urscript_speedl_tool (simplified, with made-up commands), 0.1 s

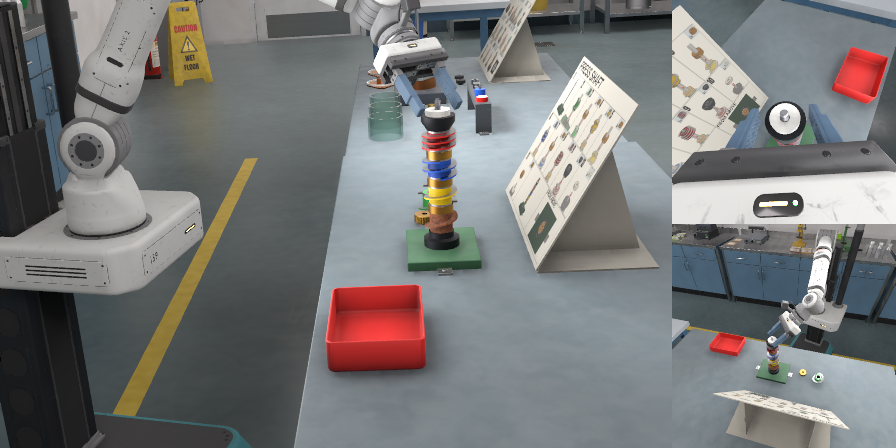R 141 346 1529, 37 64 -67, -88 0 -48, 62. Camera 1383, -2 33 94, 100 7 0

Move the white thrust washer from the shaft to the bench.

speedl(in_tool([-0.003, 0.003, -0.002, -0.02, 0.03, -0.02]), a=5)
rq_move(192)
